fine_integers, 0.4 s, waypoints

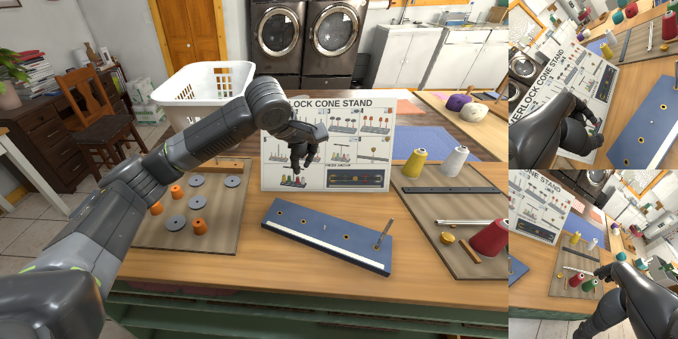R 469 -315 1115, 0 0 -100, 100 0 0, 96, tips 15 -12 123, 21 106 124, 4 106 125, -13 107 122, -28 104 102. L 557 125 989, 2 0 -100, -92 40 -2, 10, tips 15 -29 125, 15 -64 125, 6 -44 75, -10 -40 66, -21 -39 60. Base. Head 25 35. Camera 118 37 1339, 69 35 -63, 43 -90 -4
46883,-31480,111492,22215,22211,50,9600,1496,-1204,12306,2111,10565,12424,395,10633,12532,-1255,10669,12163,-2815,10436,10223,55666,12539,98921,-17171,26095,-200,1043,1520,-2869,12456,1536,-6414,12518,632,-4409,7480,-982,-4021,6603,-2114,-3871,5992,0,0,0,4417,6036

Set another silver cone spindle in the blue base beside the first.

46886,-31435,111504,22218,22213,54,9600,1492,-1200,12307,2113,10562,12425,393,10631,12533,-1256,10666,12164,-2815,10434,10224,59673,28437,98892,-22118,22193,-65,1058,1505,-2882,12455,1506,-6522,12515,624,-4395,7455,-992,-4030,6567,-2086,-3863,5996,-1,1,0,4413,6037
